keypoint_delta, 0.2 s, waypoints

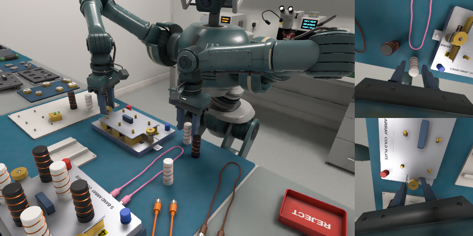R -224 373 728, 0 100 0, -31 0 -95, 38. L 40 380 615, 0 100 0, -76 0 65, 42. Base. Camera 430, 1 49 87, 100 -3 0

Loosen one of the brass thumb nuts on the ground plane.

R501500500488500465511500536 L494464499506500499494500500
